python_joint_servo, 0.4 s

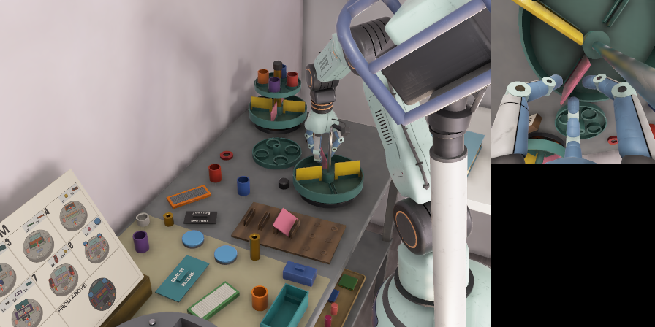R joints 52 26 100 8 49 -86, 287 -393 86, -3 -1 -100, 87 49 -3, 33, tips 0 -26 147, 20 12 147, -21 13 147. Torso joints 222. Base. Camera -8 947 1025, 30 -76 -58, -94 -35 -3
arm.servo_j([0.900, 0.454, 1.746, 0.138, 0.855, -1.496])
arm.gripper.move(0.033)
arm.move_thumb(0.000, -0.026, 0.147)
arm.move_index(0.020, 0.012, 0.147)
arm.move_middle(-0.021, 0.013, 0.147)
torso.move(0.222)
base.move(0.000, 0.000, 0.000)

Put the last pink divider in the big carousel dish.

arm.servo_j([0.899, 0.452, 1.742, 0.137, 0.861, -1.494])
arm.gripper.move(0.034)
arm.move_thumb(0.000, -0.025, 0.147)
arm.move_index(0.022, 0.012, 0.147)
arm.move_middle(-0.022, 0.013, 0.147)
